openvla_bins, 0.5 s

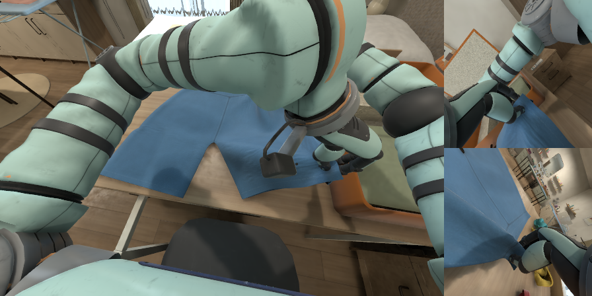R 144 -243 550, 9 31 95, -96 -21 16, 1, tips 15 36 102, 18 50 105, 5 49 105. L 169 31 239, 15 51 85, -98 -6 21, 0, tips 12 -40 101, 18 -50 105, 2 -49 104. Base. Head 9 49. Camera 422, -3 -50 -87

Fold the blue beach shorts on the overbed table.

128 109 98 128 143 118 0 128 128 128 128 128 128 128 128 128 127 120 115 127 135 124 0 128 128 128 128 128 128 128 128 128 128 128 128 128 128
